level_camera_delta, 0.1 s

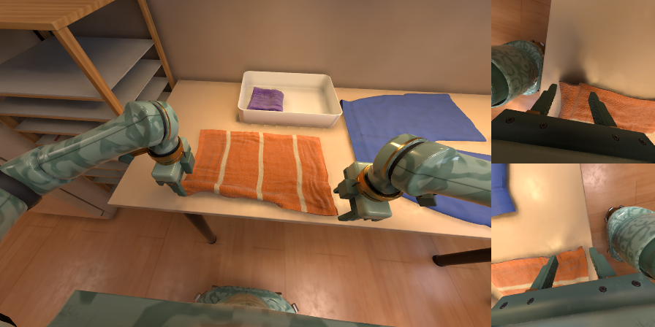R 243 417 167, -1 99 11, -9 10 -99, 60. L -168 422 235, 0 100 -1, 6 1 100, 60. Base. Head 5 55. Camera 462, 0 82 57, 100 0 0

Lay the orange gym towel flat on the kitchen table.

R507481500495505500500 L491479499500496500500 B500500500
